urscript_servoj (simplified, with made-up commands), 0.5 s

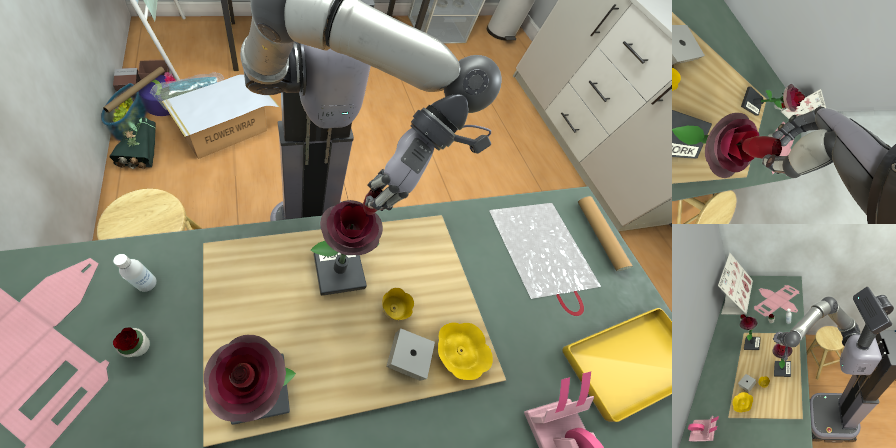R joints 146 0 56 74 112 104 -106, 475 -12 1274, -23 -36 -91, 84 -54 0, 23, tips 13 19 105, 21 54 106, 5 55 105, -8 36 48. Torso joints 839. Base. Camera 761 -179 1713, -47 18 -86, 18 98 10
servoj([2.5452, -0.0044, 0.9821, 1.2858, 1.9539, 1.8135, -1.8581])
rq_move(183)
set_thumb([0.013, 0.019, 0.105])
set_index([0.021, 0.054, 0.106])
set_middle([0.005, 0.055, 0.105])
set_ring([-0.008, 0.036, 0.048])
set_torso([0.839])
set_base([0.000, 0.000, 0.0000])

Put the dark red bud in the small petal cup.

servoj([2.5815, 0.0283, 0.8992, 1.3387, 1.9934, 1.7757, -1.8421])
rq_move(230)
set_thumb([0.014, 0.027, 0.103])
set_index([0.020, 0.048, 0.104])
set_middle([0.005, 0.052, 0.104])
